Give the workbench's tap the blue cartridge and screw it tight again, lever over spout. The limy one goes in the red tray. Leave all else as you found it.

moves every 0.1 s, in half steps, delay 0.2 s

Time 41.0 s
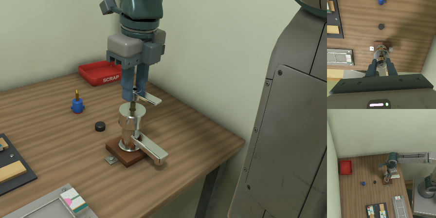C532 R496568380499600501560500580027e535490303

R578544512507466513500
R578574512507462513500
R568588511507462513500
R552598509506462515500
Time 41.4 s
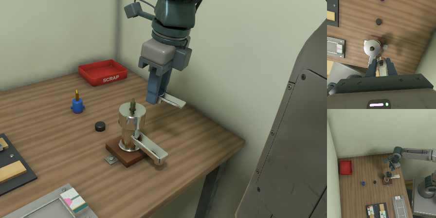C532 R510575382489599504541501591027e539490299

R539602506506464515500
R522594502506470512500
R509580502504476508500
R503560500502486504500
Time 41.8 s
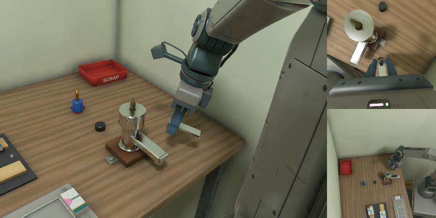C532 R518595383478597504518500598027e536491307

R502544501
R500526500
R500516500
hold
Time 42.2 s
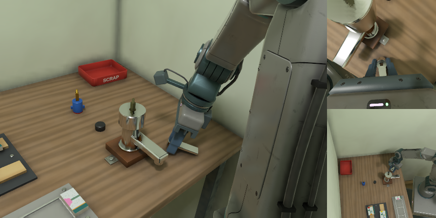C532 R519605384476597503512500599027e533492314

hold
R500500500
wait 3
R500500500500500500517
hold
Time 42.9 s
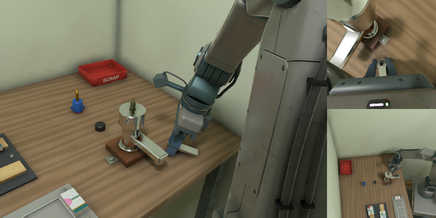C532 R519606384476597503512500599027e533492314

hold
hold
hold
R500486500
R500468500
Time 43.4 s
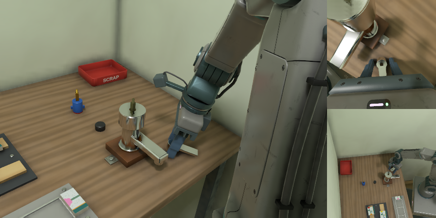C532 R519606384476597503512500599044e533492314

R498440499498510499500
R496418499498526496529
R491404498498544493500
R486400499496556489500
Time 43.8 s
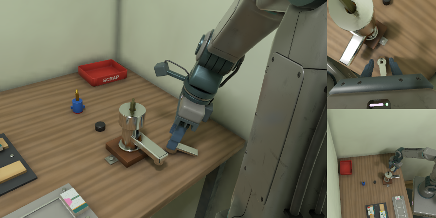C532 R518595384477597504520500598059e536491306

R473402499493564489500
R463406495492568488500
R448418491490568490500
R434434490489568491500
